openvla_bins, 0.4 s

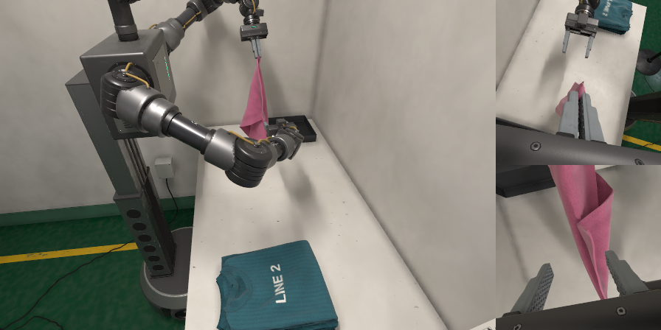R 113 -176 1084, -18 -45 87, -98 14 -13, 70. L 42 -468 1085, 18 98 7, -98 19 -11, 4. Base. Camera 875, -3 -79 -61

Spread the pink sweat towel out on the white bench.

124 125 136 132 129 132 133 128 128 128 128 128 128 0 128 128 128
